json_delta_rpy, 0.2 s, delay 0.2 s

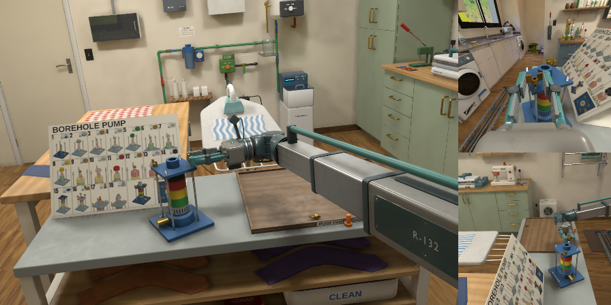R 793 394 206, -17 99 0, 99 17 0, 30. Camera -205 356 581, 94 -5 -35, -9 -99 -8

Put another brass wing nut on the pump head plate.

{"arm": {"position": {"x": 0.1, "y": 0.0, "z": -3.6}, "grip": 0.23}}
